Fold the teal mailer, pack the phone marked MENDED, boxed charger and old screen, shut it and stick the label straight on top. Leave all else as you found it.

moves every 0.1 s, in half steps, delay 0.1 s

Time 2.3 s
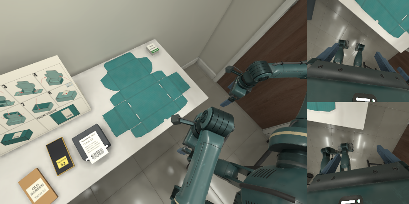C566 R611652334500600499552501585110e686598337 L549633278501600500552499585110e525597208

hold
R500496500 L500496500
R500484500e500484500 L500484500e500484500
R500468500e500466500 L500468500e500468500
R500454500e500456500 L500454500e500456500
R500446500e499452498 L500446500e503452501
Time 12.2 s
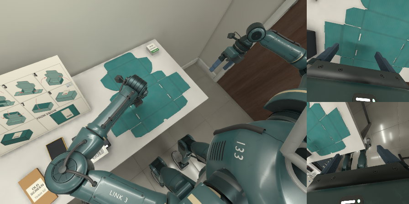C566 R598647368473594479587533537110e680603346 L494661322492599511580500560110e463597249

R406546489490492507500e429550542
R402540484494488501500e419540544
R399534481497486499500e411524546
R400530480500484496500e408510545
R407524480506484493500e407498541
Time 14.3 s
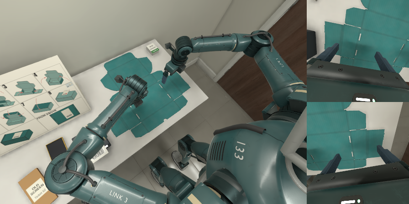C566 R543661363500600500571500570110e618595366 L494661322492599511580500560110e464597249

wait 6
R499500498
hold
R496506502 L501506502
R487526515501496502500 L505526506504500503500
R476548529499490503500 L509552514505500506500
R468564539496488502500 L513568518509500509500
R464570541497488504500 L512572521509500509500
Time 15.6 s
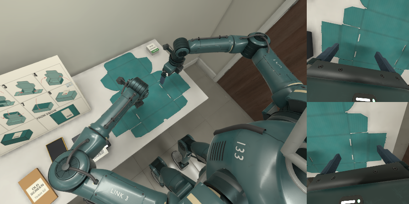C566 R540666365499600499569501573110e616598365 L495666323490599513580500560110e464600251

R470568534499488503500 L509568515508502507500
R479562525501492502500 L506560508
R489550514501496502500e481520491 L502548504e509520509
R495540504 L501538502
R499522503 L500520500
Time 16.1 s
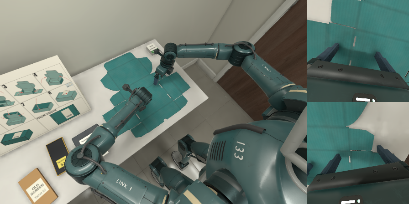C566 R534683373498600497562503578110e607607362 L497683326485597518581502559110e468608254

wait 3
L499518498
hold
hold
R489500494
R482500489
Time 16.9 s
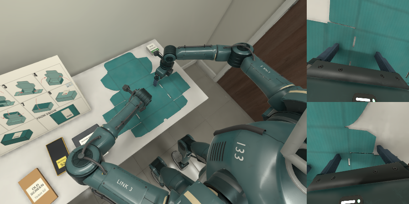C566 R534685373498600498562503578110e606608362 L497683327485597520581500559109e468608254

R483500488
R490500493
R490492493
R489480492
R487470491
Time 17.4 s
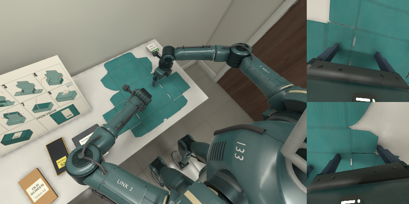C566 R533685372498600499563502578110e605608361 L497683327485597520581500559109e468608254

R482466486
R476464482
R471462476
R465466472
R458474467
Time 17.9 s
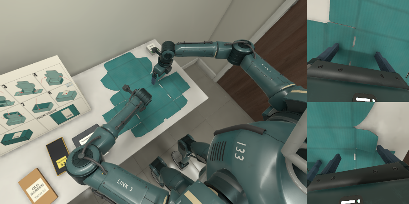C566 R530675370499600499563501577110e603604362 L497683327485597520581500559109e468608254

R450488459493496508500e469492490
R441500455487496515500
R441516455483496517500
R446530459483496515500 L499518498496498502500
R456546467483496515500
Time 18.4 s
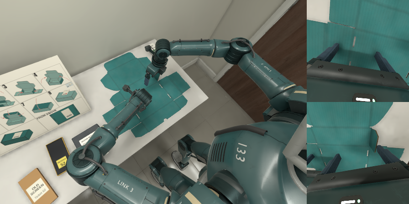C566 R518667362493600497563507577110e596601359 L497683327485597520581500559109e468608254

R467558476481498516500
R475560485482500517500
R477538484488498517500
R487524491493498510500
R498510501498498501500
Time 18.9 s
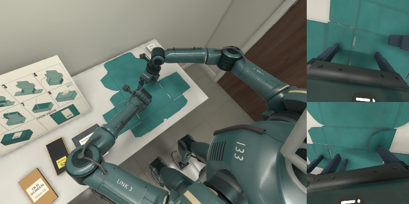C566 R510679355480597486560524577110e594610356 L497683327485597520581500559109e468608254

R517494518507494490500
R539486532516490482500
R548484537522486476500
R550486532522484476500e502466510
R551488514516478482500
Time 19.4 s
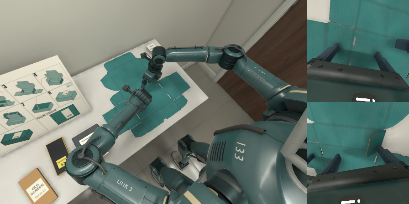C566 R517676360494600496555507583110e595604358 L497683327485597520581500559109e468608254

R552492498508470489500 L499516498496502502500
R550496479503464496500 L499504498492514502500
R546496470502464499460 L500492500490528502500
R539500460502464499460 L502484504487536501500
R533502453502462499460 L502480510489536501500
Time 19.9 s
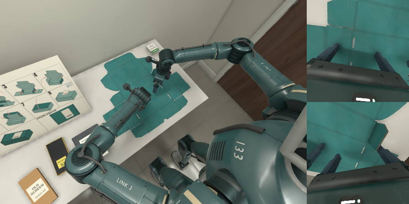C566 R529674358499600502532498595110e603602362 L497683327487598518586503551110e468607255

R527504450502462499460 L502486519489536501500
R524506447501464497500e508494503 L500492524489536501500
R520506444501464497500e503496501 L503498530489536501500
R518506445502464499500e500498500 L504500531489534501500
R518508443502464499500e500502500 L504502533489534501500
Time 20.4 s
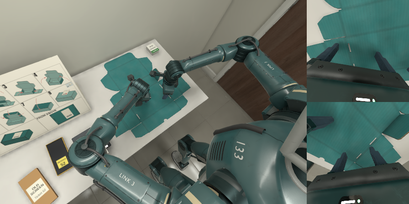C566 R537675343499600504495496600061e607601363 L498680333492599511598506517110e471604262

R518508443502464499500e495502498 L502500532491536500500
R515508442502462499500e490498498 L502500532491536500500
R513510443502462499500 L504502531491534500500
R511512444502464499500 L505510529491532500500
R510514445502464499500 L503518525492530502500
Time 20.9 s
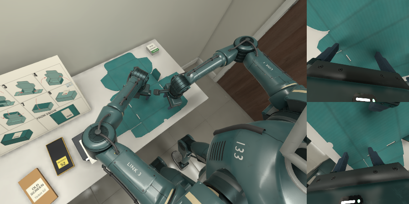C566 R540676329497600505465494593060e605601363 L499680340494600505599506487110e477604270

R507520448502466499500 L501532517496518500500
R504526456500470500500 L499540507498506501500
R503538472499482498500 L498532501
R498544492
R498530501
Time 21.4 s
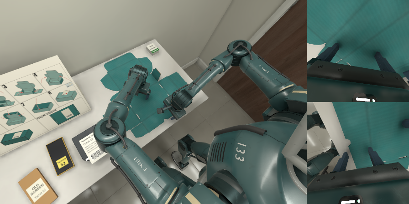C566 R542683317496600506441493580060e600606360 L499683344497600501596503473110e482607274

R499514503
R499514503
hold
hold
R490510516
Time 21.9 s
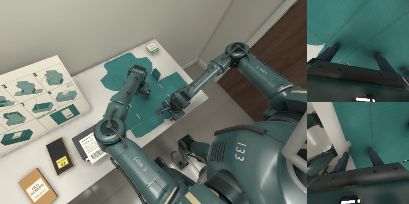C566 R542684317497600505440494580060e600606360 L499683344498600500596502473109e482608274

R484506527
R482506528
R489504518
R492496515
R492486515
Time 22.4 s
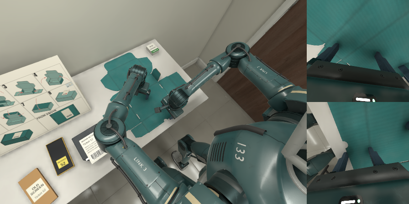C566 R541685319498600503440496580062e600606360 L499683344498600501596502473109e482608274

R490474516
R486466518
R482460524
R478458528
R472460535e497468504
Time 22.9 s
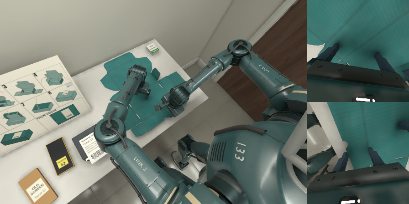C566 R540679320498600504440495580062e600603361 L499683344498600501596502473109e481607274

R474468534504500503500
R472472540511500508500
R471478542518500514489
R471488542521500517500
R473498537521500517479
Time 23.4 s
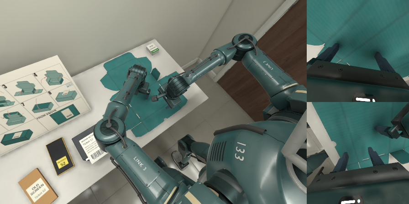C566 R533670330491599512441485579060e600596362 L499683345498600501596502473109e482607274

R480512527523500516500
R485526520521500517488
R489532514520500515500
R491530513518500514500
R493518508511500508500
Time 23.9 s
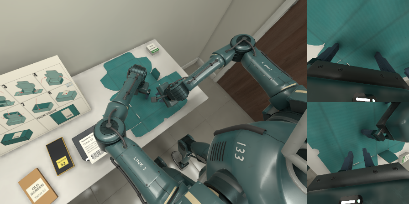C566 R528674336477592531445461574030e599598361 L499683345498600501596502473109e482607274

hold
R499502503
hold
R501502502500500500500
hold
hold
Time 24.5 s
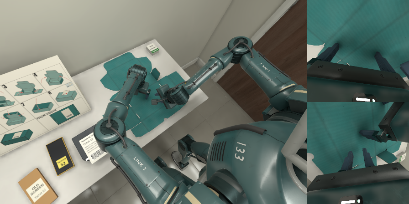C566 R527676337474590536447455572030e599600360 L499683345498600501596502473109e482607274

hold
hold
R497504504
R498504505
hold
R499502503
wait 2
R518496476496500497540e498490501 L498520496500498504500
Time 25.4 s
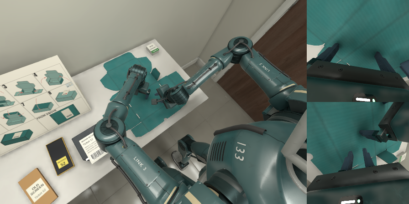C566 R527676338474590536447456572030e599600361 L499683345498600501596502473109e482607274

R537490452492500493540 L499514494500498500500
R552492432489500492540 L511512482
R558502425487500491533 L523510465500498504500e484494485
R562514420487498491500 L530510455e481492482
R561522423487498491500 L532512454
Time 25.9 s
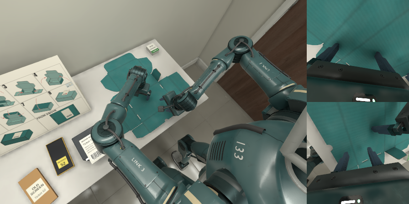C566 R537675325478593529445464575061e599600361 L501683342500600501597500474109e480607272

R556526430489500490500 L528512456
R545530441489500492500 L527512459
R526540466493500494500 L516518473499500507500
R508546489e496522491 L506524489501502511500
R498532501 L502526495
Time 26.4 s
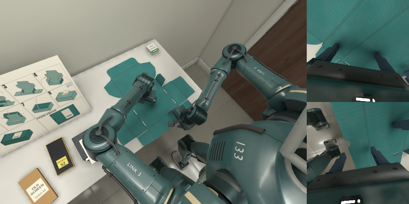C566 R550682308485597520442475577076e598608359 L507683333499600501597502475109e476606268

hold
hold
hold
hold
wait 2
R499498503
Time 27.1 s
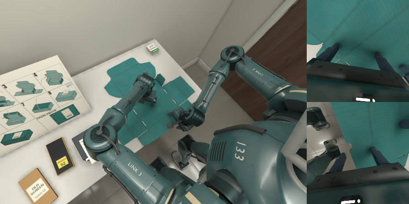C566 R549686308485597520442475577076e597609358 L508683334498600501597502474109e476606269

hold
hold
hold
R512500516500496500500 L504526489
R523500531 L507526486
R516500530500496500500 L509526482
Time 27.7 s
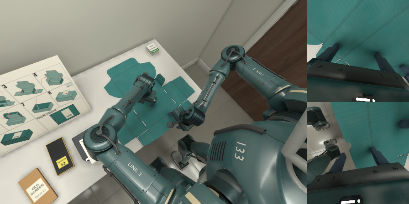C566 R550685309485597520441475577076e599609359 L508683334498600501597502474109e476606268

R499502521 L510526480
R490500516 L508526483499500507500
R489498514
R493494510
R493488510
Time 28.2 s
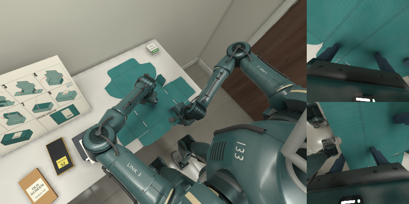C566 R551685315485597519439475576077e603607361 L509683333498600502597503474109e476606268

R492482511
R492478511500502500495
R490474511499502498500
R487470515496500497491
R486470518492500493500
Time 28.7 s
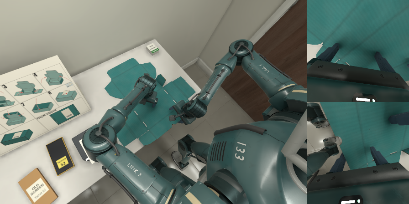C566 R551681315486597518439478576073e604604362 L509683333497600502597503475108e476606268

R482470524489502492492
R480472527487502491500
R473474532489502492500
R470476536500500500500
R468476539514500511489
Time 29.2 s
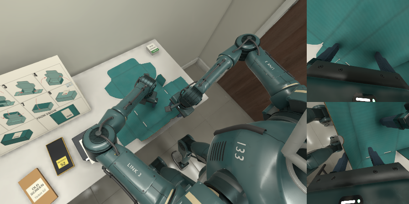C566 R548673319495600507438491578060e606598363 L509683333497600502597503475109e476606268

R469486539522500518500e496482500
R472498535525500519488e493490499
R477510531522500518500e492500497
R480520527522500518489
R483528521521500517500
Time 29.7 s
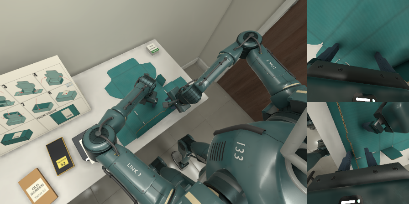C566 R541671328482596522440471575040e605595363 L509683333498600502597503475109e476606268

R486530518520500515500
R493522510513500509500
R497516504
hold
hold
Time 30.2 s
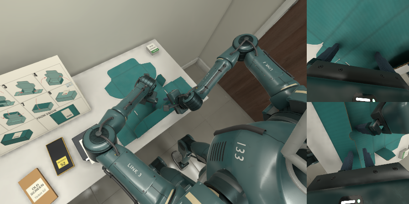C566 R539674331472589535444455570030e603598363 L509683333497600502597503475108e476606268

hold
hold
hold
hold
hold
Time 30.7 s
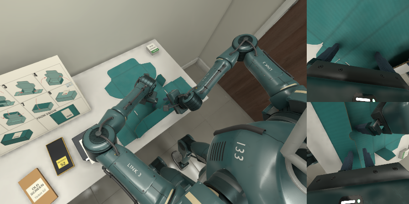C566 R538675331472589535444455570030e603598362 L509683333497600502597503475109e476606268

hold
hold
R517504479492512497540 L500526491
R535496457484524494540 L500526496
R549494457479528492540 L500526496
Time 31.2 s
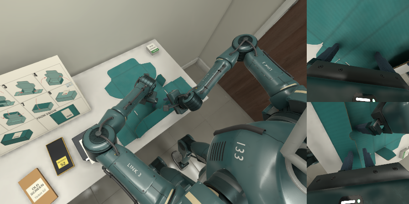C566 R540674329474590534446457572031e603599362 L509683333498600502597503475109e476606268

R552494474479530492540 L500526496
R557502504479530492540
R560510529479530492540
R561516545480530494540e586496515
R558520548480530494534e587494510
